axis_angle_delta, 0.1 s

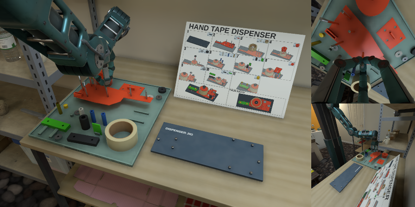R 532 147 114, 0 0 -100, 25 -97 0, 1, tips 0 -10 152, 6 4 152, -8 4 152. Base. Camera -103 -281 614, 73 27 -63, 33 -94 -1

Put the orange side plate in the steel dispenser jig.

position: 0.0 0.0 0.3; rotation: 0.18 -0.12 0.98 0.3; gripper: 3.6; thumb: 0.0 2.8 -1.9; index: -3.3 -1.9 -3.1; middle: 3.4 -2.1 -3.2
base: 0.0 0.0 0.0
